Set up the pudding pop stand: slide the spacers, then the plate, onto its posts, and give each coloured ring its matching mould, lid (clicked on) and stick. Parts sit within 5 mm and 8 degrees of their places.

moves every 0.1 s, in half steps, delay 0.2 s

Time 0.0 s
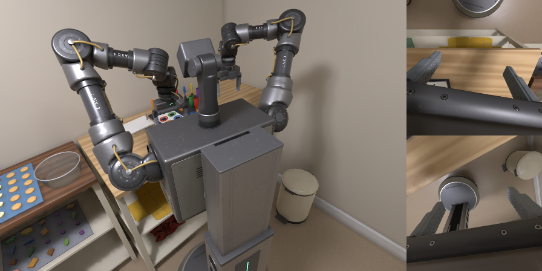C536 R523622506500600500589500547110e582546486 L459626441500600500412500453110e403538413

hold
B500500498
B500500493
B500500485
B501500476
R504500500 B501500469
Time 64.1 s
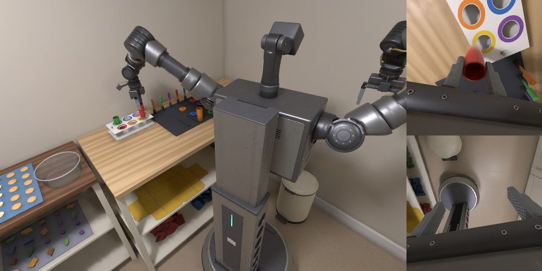C536 R671622451500600500578500437110e675546388 L394650533501600500497500600035e431551487

L397502440
L414510448
L440518464
L468518479
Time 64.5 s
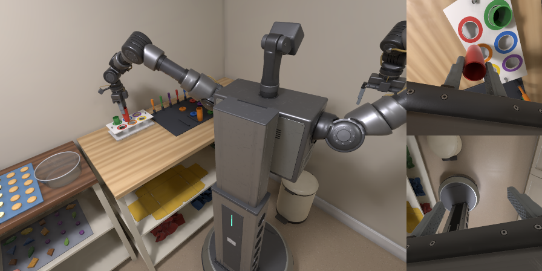C536 R671622451500600500578500437110e675546388 L374650521501600500497500600035e427555486

hold
L498502498
hold
hold
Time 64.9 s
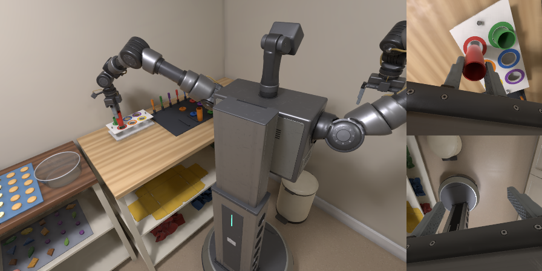C536 R671622451500600500578500437110e675546388 L368653518500600500497500600035e424560486

L500510502
L498522502
L498538502
L498548502
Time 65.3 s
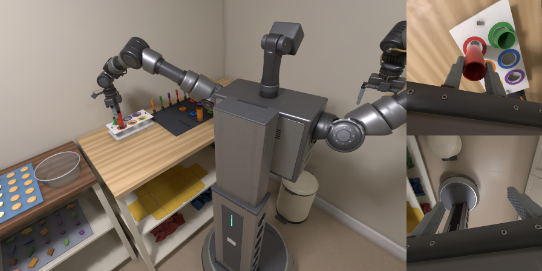C536 R671622451500600500578500437110e675546388 L368654518500600500497500600035e424560486

L500556500500500502500
L500554500
L500542500
L500526500
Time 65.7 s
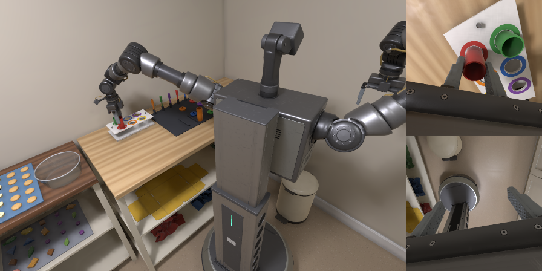C536 R671622451500600500578500437110e675546388 L367663518500600500497500600035e421566486

L500512500
hold
hold
L500502498500500500519
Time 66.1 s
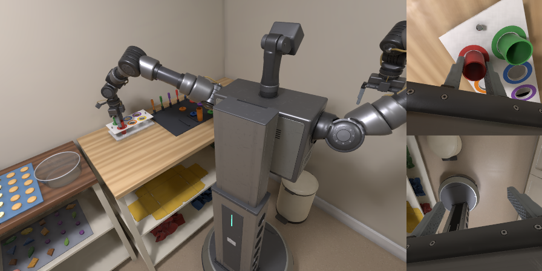C536 R671622451500600500578500437110e675546388 L367668518499600500497500600035e419569486

hold
hold
hold
L502488500
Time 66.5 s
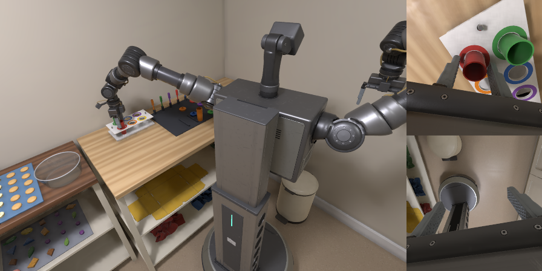C536 R671622451500600500578500437110e675546388 L367668518499600500497500600049e419569486

L502468500
L504438504
L511408509
L528398519500500498503
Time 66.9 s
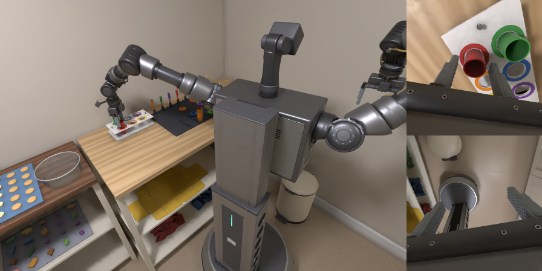C536 R671622451500600500578500437110e675546388 L367665518499600500497500600054e420568486

L552408537
L574442555
L587478568
L598504575
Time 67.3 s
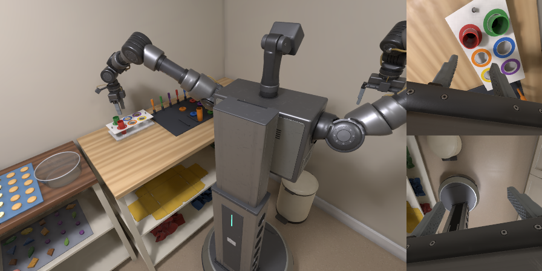C536 R671622451500600500578500437110e675546389 L373648522500600500497500600057e427556487

L598512577500500500500
L600512576
L600510574
L602510576
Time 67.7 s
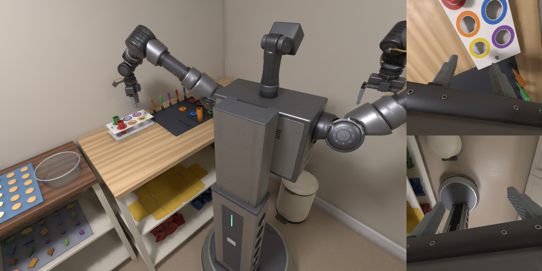C536 R671622451500600500578500437110e675546389 L391646536499600500497500600057e432550489

L600510576e517498547
L600512576e517500553
L598512575e518504555
L600512576
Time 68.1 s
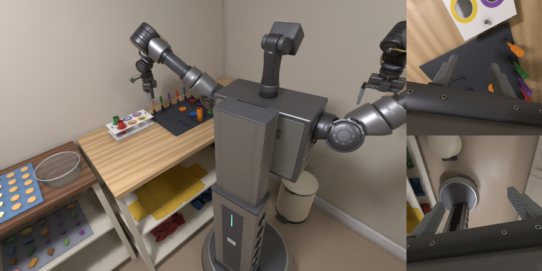C536 R671622451500600500578500437110e675546388 L411648550499600500497500600057e434549496

L600510574
L600510574
L600512574
L600512576
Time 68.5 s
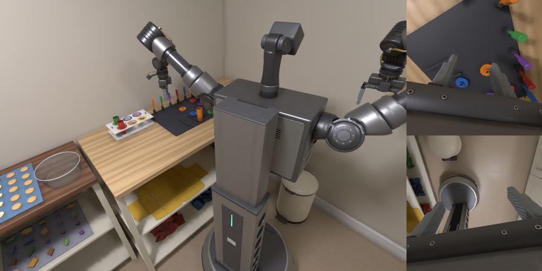C536 R671622451500600500578500437110e675546388 L431650565499600500497500600057e439551508

L600512576
L598510575
L600510574e560514574
L600510576e570514573
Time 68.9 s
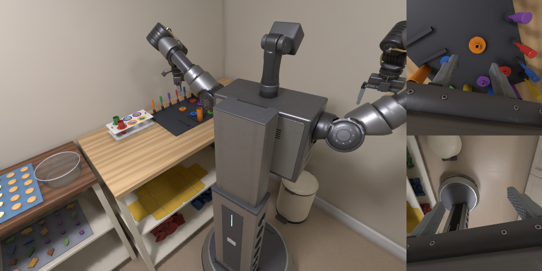C536 R671622451500600500578500437110e675546388 L453653582499600500497500600057e445554523

L598510577e575516571
L598514577e581520568
L598518575
L585522564
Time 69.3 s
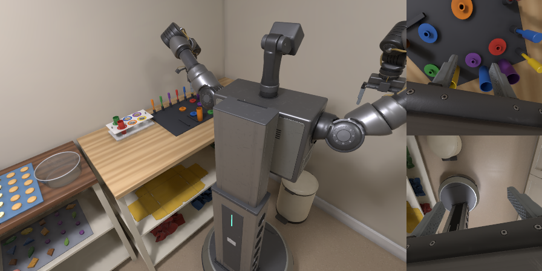C536 R671622451500600500578500437110e675546388 L473655596499600499497501600057e459558537

L561524544
L533520525
L513510511
hold
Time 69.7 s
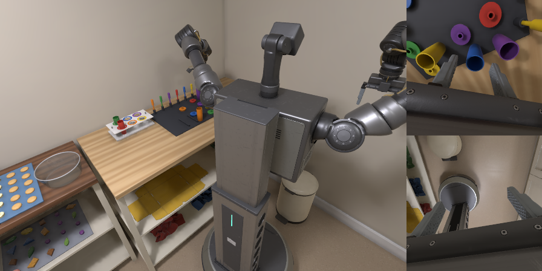C536 R671622451500600500578500437110e675546388 L488660607499600499497501600057e474562549

hold
hold
L500512498
L500526498
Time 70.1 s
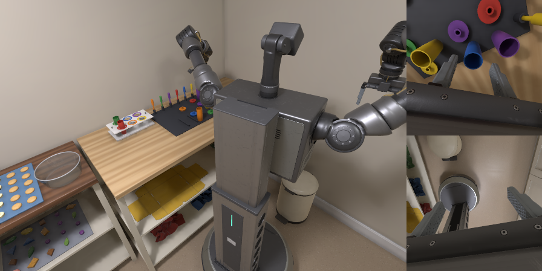C536 R671622451500600500578500437110e675546388 L489661608500600500497500600057e476564550

L500538498
L502538500
L502532500
L500522498
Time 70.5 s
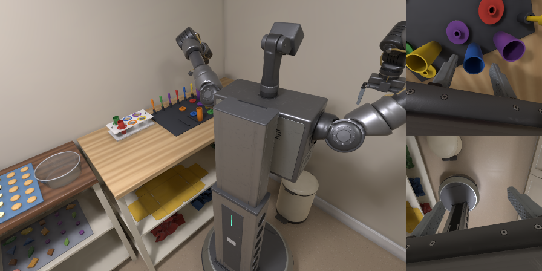C536 R671622451500600500578500437110e675546388 L489666608500600500497500600057e475566551

hold
L500502500
hold
L500500500500500498474
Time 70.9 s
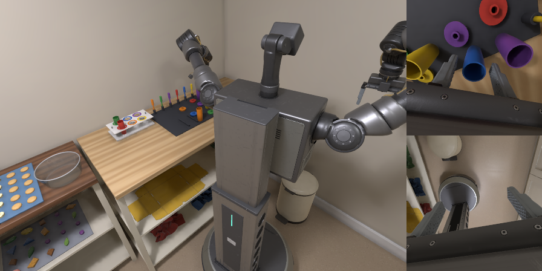C536 R671622451500600500578500437110e675546388 L489670608499600500497500600057e475569552

L500500500
hold
hold
hold
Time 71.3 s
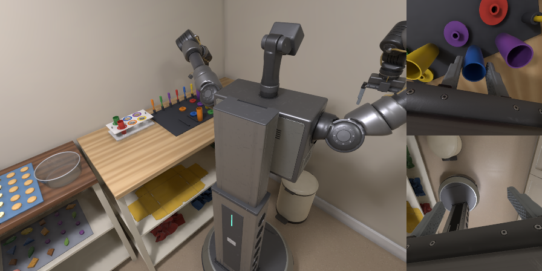C536 R671622451500600500578500437110e675546388 L489670608500600500497500600035e474569552

hold
L500488500500500502495
L500470500
L493444495500500500500
L478418486
L455412472
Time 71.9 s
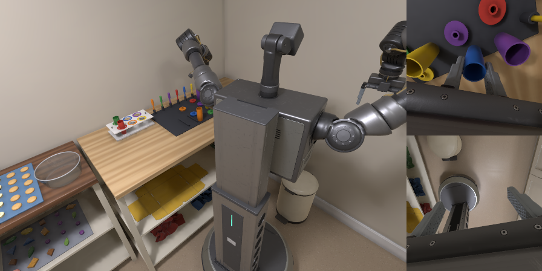C536 R671622451500600500578500437110e675546388 L489668608500600500497500600035e475567552

L429424457
L408448447
L398468442
L393482440e433480438
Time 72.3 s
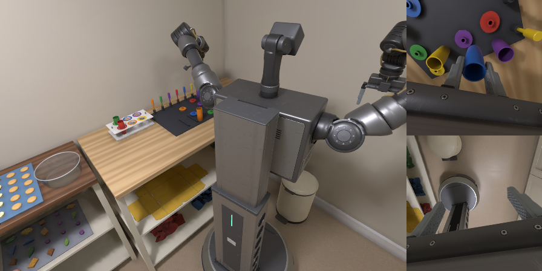C536 R671622451500600500578500437110e675546388 L481652603500600500497500600035e468558543

L393492438
L393494438
L395498438
L393498440
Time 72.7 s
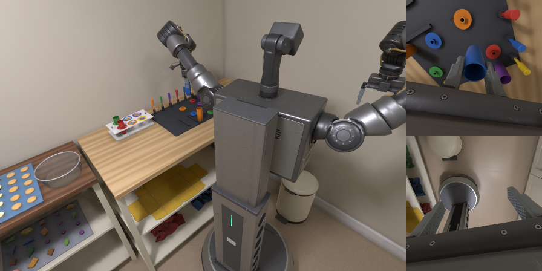C536 R671622451500600500578500437110e675546388 L461647592501600500497500600035e454554531

L393498438
L395498440
L395498438
L393498438
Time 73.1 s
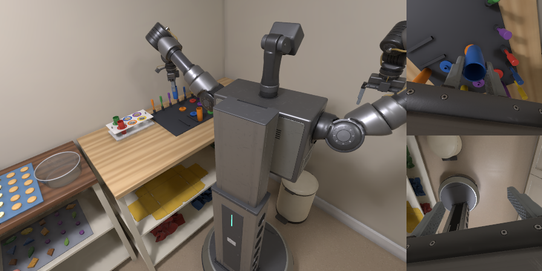C536 R671622451500600500578500437110e675546388 L440647580501600500497500600035e444554520

L393496440
L395496440e482496466
L393496440e485498469
L395498440
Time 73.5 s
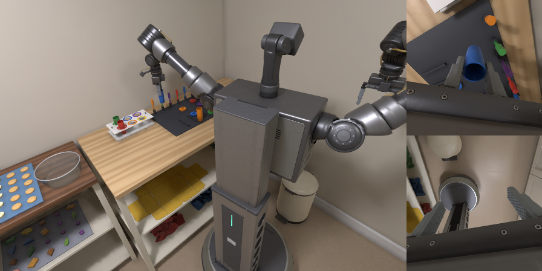C536 R671622451500600500578500437110e675546388 L419647568501600500497500600035e437554510

L395498440
L395500440
L393502438
L395510440
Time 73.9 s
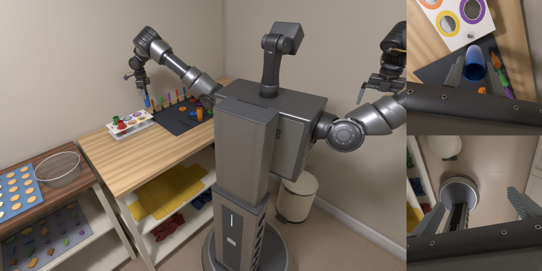C536 R671622451500600500578500437110e676546388 L398646557501600500497500600035e434555505

L398518442
L417526452
L445532469
L472528485
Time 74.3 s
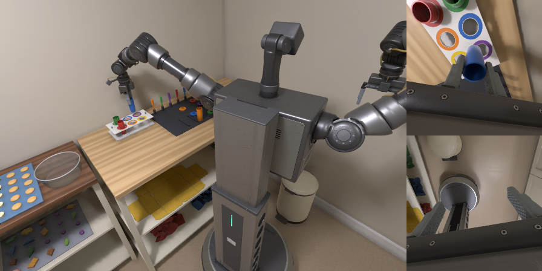C536 R671622451500600500578500437110e676546388 L377648545501600500497500600035e429561504

hold
L500502498
hold
hold
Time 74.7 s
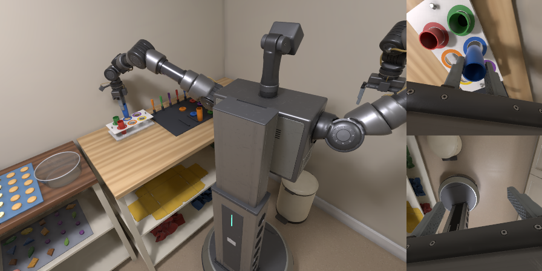C536 R671622451500600500578500437110e676546388 L369653541500600500497500600035e425567504

L498510502
L496522504
L498538502
L498548500
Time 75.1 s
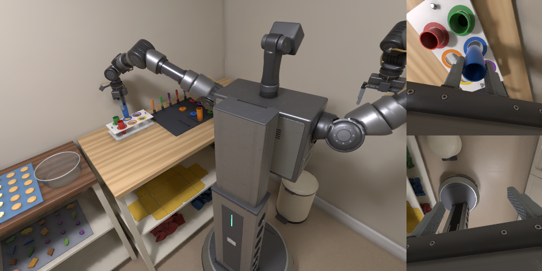C536 R671622451500600500578500437110e675546388 L369653541500600500497500600035e425567504

L500554500
L500552500
L500540500
L502528500
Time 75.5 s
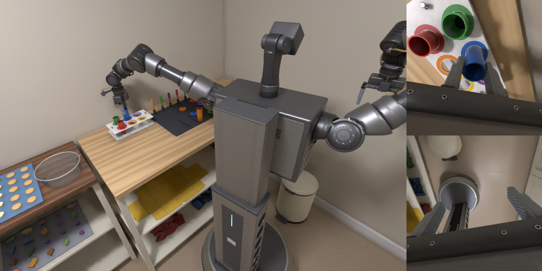C536 R671622451500600500578500437110e675546388 L369661541500600500497500600035e423572504

hold
hold
L500500500
hold
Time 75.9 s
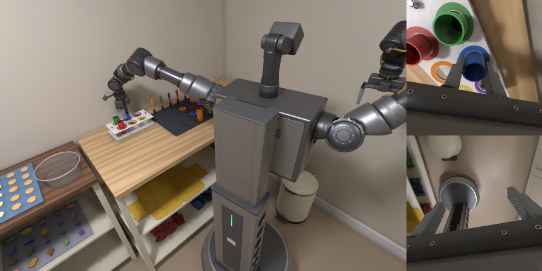C536 R671622451500600500578500437110e675546388 L369668541500600500497500600035e421575504

hold
L500500500500500500519
hold
hold
hold
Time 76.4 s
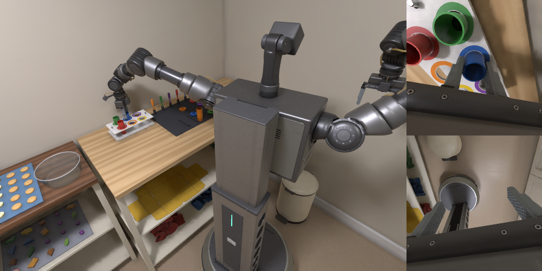C536 R671622451500600500578500437110e675546388 L369668541500600500497500600037e421576504

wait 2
L502492500
L506480499
L528472501500500500503
L566472501
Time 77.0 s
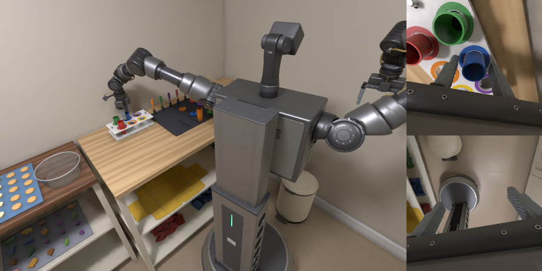C536 R671622451500600500578500437110e675546388 L369668541500600500497500600054e421575504

L599476504
L615482507
L621486508
L625490507
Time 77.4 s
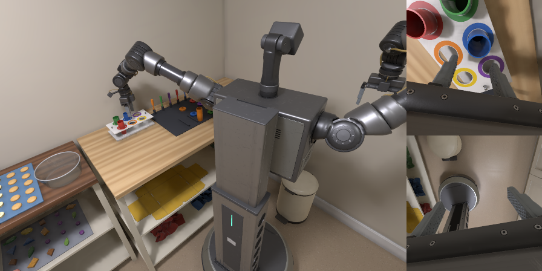C536 R671622451500600500578500437110e675546389 L380663542500600500497500600057e424566499

L623492506
L623494506
L623494508
L623494508
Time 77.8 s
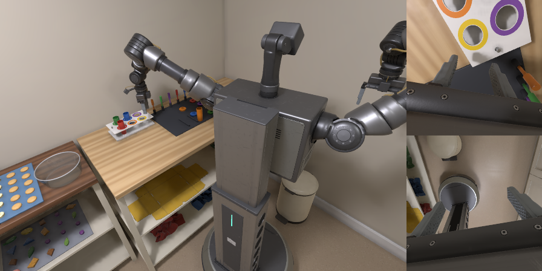C536 R671622451500600500578500437110e675546389 L404661543499600500497500600057e427558492

L623492508
L625494507
L625494507
L623494506
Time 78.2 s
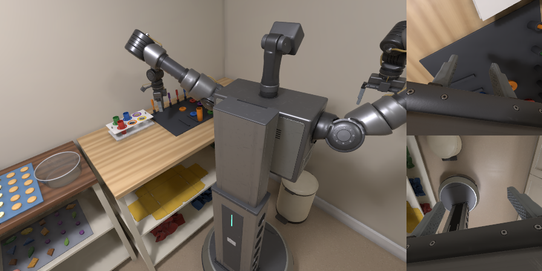C536 R671622451500600500578500437110e675546389 L428659544499600500497500600057e429554491

L623494508e523490544
L625496507
L623498508
L621502508
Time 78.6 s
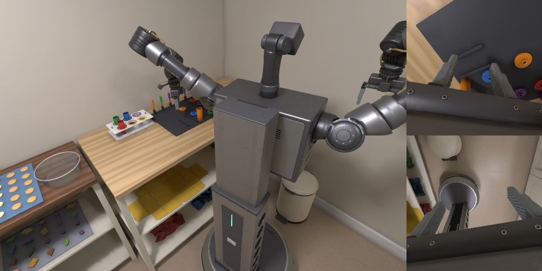C536 R671622451500600500578500437110e675546389 L453658545499600500497500600057e433552498

L605508506
L577514504
L545514504
L518508502
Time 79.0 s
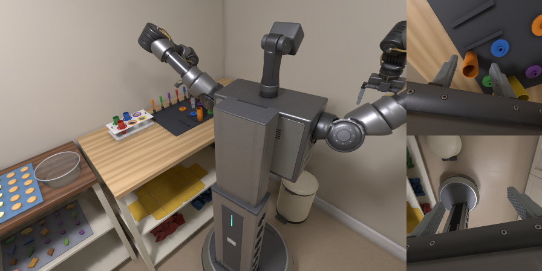C536 R671622451500600500578500437110e675546388 L476658546499600500497500600057e439552512

L504502500
hold
hold
L500514500
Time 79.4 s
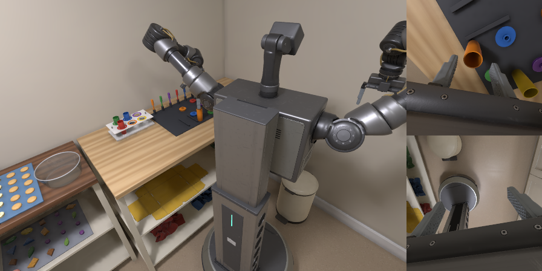C536 R671622451500600500578500437110e675546389 L482660546500600500497500600057e441554517

L500530498
L500542498
L500542498
L500534500
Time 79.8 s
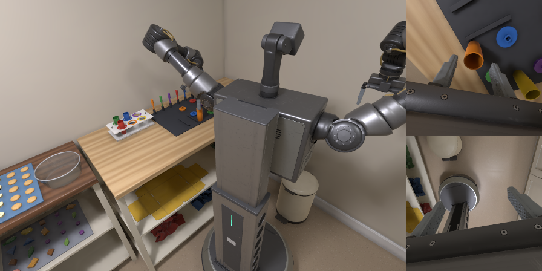C536 R671622451500600500578500437110e675546388 L482663546500600500497500600057e441556518

L500522500
L500510500
hold
hold
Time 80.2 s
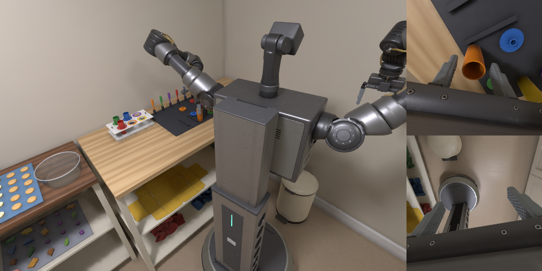C536 R671622451500600500578500437110e675546388 L482670546500600500497500600057e440561523

L500500500500500500475
hold
hold
hold
hold
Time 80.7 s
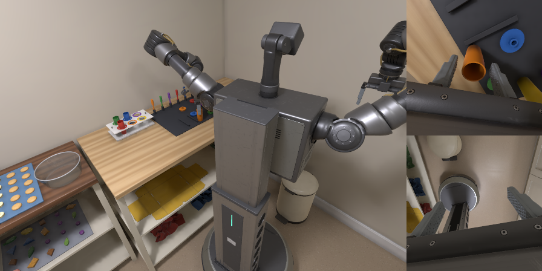C536 R671622451500600500578500437110e675546388 L482670546500600500497500600057e440561523

L500500500500500500494
L500496500
L500482500
L498464498
L483456496
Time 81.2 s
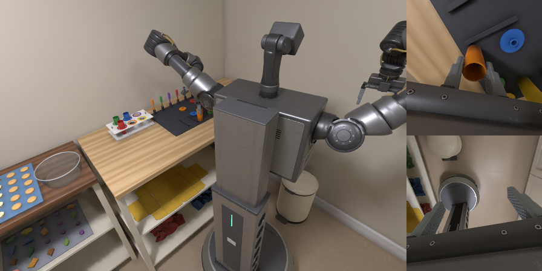C536 R671622451500600500578500437110e675546388 L482670546500600500497500600035e440561523

L463456492
L430464487
L402474482
L385482479e472480406
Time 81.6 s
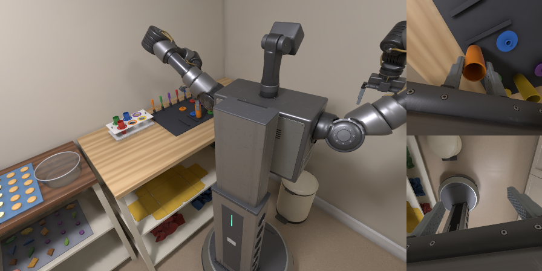C536 R671622451500600500578500437110e675546389 L479662546500600500497500600035e439555515

L379484478
L379484476
L383484478
L381486478
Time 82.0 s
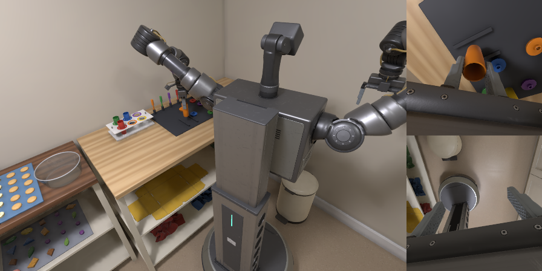C536 R671622451500600500578500437110e675546388 L458658542501600500497500600035e433552497

L379486478500500502500
L379486478
L381486480
L381486478
